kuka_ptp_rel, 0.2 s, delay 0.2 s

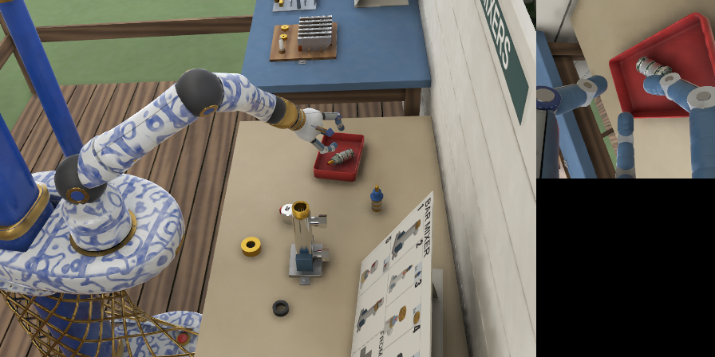R joints -18 55 38 99 -128 24 -59, 520 477 117, 49 51 -70, -65 -31 -69, 42, tips 0 -29 147, 25 14 146, -25 15 146. Torso joints 537. Base. Camera 800 -828 1227, -26 68 -68, 96 25 -11

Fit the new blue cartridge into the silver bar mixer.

PTP_REL {A1 4.89, A2 0.06, A3 4.67, A4 -5.05, A5 28.40, A6 6.70, A7 -19.62}
GRIP(41.5)
